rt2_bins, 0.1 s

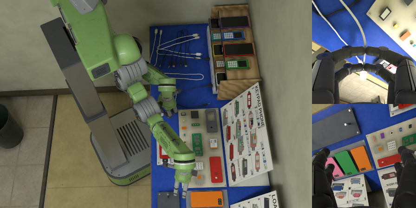R 98 -601 1007, 0 0 -100, 70 71 0, 126, tips 18 -74 147, 18 74 147, -18 74 147, -18 -74 147. L 215 -219 872, -5 -1 -100, 18 -98 0, 0, tips 19 9 130, 18 -6 130, -18 -8 130, -18 8 130. Base. Camera -124 -968 2527, 17 44 -88, 88 -47 -6

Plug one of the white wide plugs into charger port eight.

0 128 128 128 128 128 128 0 128 128 128 128 128 128 128 128 128 128 128 128 127 127 143 128 134 117 255 128 127 128 128 130 127 128 130 127 128 126 127 128 128 128
